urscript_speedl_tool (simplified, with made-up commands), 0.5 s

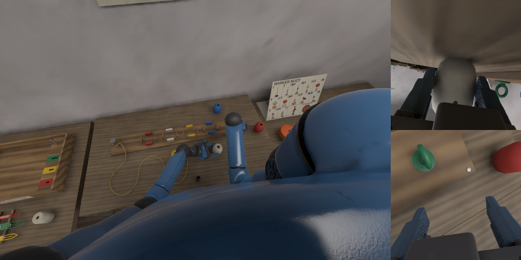R 257 758 429, 36 90 26, 93 -36 -6, 82. L 121 819 327, 83 51 23, -27 0 96, 57. Base. Camera 855, 0 87 50, 100 0 0

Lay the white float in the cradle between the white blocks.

right: speedl(in_tool([0.008, 0.061, 0.043, -0.44, -0.06, -1.76]), a=5)
right: rq_move(33)
left: speedl(in_tool([-0.041, 0.061, -0.117, 0.04, 0.11, 0.73]), a=5)
left: rq_move(116)
set_base([0.000, 0.000, 0.000])
